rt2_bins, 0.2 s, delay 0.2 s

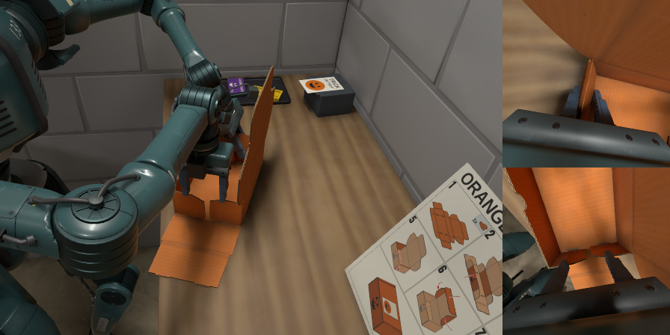R 400 80 83, 0 1 -100, 100 -6 0, 67. L 450 287 39, 45 -3 -89, -7 -100 0, 24. Base. Camera 552 -491 660, -8 75 -65, 99 14 4

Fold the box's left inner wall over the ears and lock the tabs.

0 128 128 128 128 128 128 99 128 129 129 129 129 126 227 128 128 128
